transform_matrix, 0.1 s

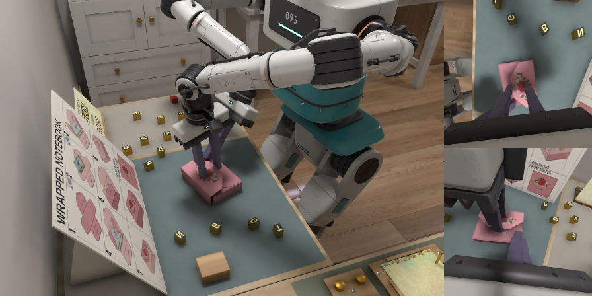R 414 49 48, 57 7 -82, 12 -99 0, 0. L 442 108 56, -14 -2 -99, 98 13 -15, 34. Base. Camera 787 789 721, -38 -69 -62, -88 48 0
right matrix: 0.817 0.115 0.565 0.414 0.094 -0.993 0.067 0.049 0.569 -0.002 -0.822 0.048; gripper: 0.000
left matrix: -0.132 0.981 -0.144 0.442 0.991 0.131 -0.019 0.108 0.000 -0.145 -0.989 0.056; gripper: 0.034
base: 0.000 0.000 0.000

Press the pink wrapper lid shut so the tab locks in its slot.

right matrix: 0.822 0.114 0.558 0.414 0.095 -0.993 0.064 0.048 0.561 0.000 -0.828 0.043
left matrix: -0.131 0.981 -0.145 0.442 0.991 0.130 -0.019 0.107 0.000 -0.147 -0.989 0.055
